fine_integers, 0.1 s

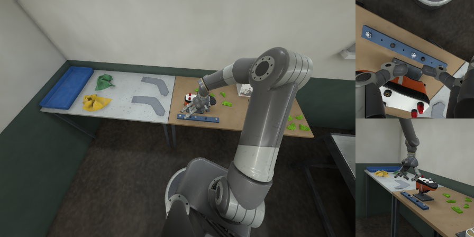R 527 275 158, 0 0 -100, -69 72 0, 28, tips 0 -27 158, 30 122 159, 0 25 160, -30 124 158. Camera -1 187 934, 44 23 -87, 45 -89 0
52657,27472,15833,11702,-29132,51,2781,0,-2653,15764,3034,12212,15933,0,2458,15998,-3035,12365,15800

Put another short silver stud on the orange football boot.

52680,27853,12448,15330,-27393,-30,2755,0,-2640,15769,3034,12575,15577,0,2421,15989,-3034,12512,15692
